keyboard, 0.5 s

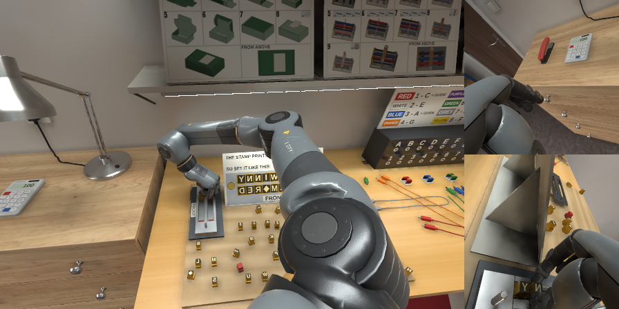R -80 566 509, 0 100 0, 95 0 -33, 0, tips 16 35 123, 24 58 124, 6 45 63, -14 43 56. L -534 312 79, 0 100 0, 78 0 -63, 96, tips 17 13 122, 29 -106 123, 6 -107 125, -18 -107 121. Base. Head -51 38. Camera 1495, 0 61 79, 100 0 0

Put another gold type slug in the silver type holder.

R> f3 w3 thumb 1 1 -1
